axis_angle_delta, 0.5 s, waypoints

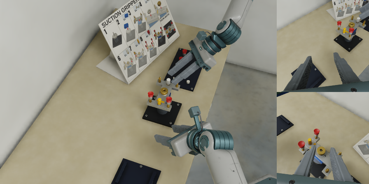R 644 -19 1060, 59 40 -70, 56 -83 0, 38. L 581 263 1093, 60 -42 -68, -57 -82 0, 58. Base. Camera 428 942 2062, 23 -63 -75, -94 -35 1

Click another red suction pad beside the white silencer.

right position: 2.3 -17.4 -4.6; rotation: 0.02 0.00 -1.00 13.8
left position: 0.0 0.0 0.0; rotation: 0.86 0.12 0.50 0.1
base: 0.0 0.0 0.0
